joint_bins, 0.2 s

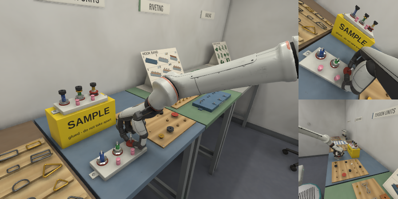R joints 9 4 112 -13 32 3, 635 -78 9, 0 5 -100, 96 -29 -2, 16, tips 24 40 155, 25 90 157, 9 64 89, -14 60 80, -31 60 73. Torso joints 334. Camera 369 363 441, 37 -83 -42, -90 -43 5

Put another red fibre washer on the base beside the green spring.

128 128 128 128 128 128 1 128 126 129 128 130 128 128 128 128 128 128 128 128 128 128 128
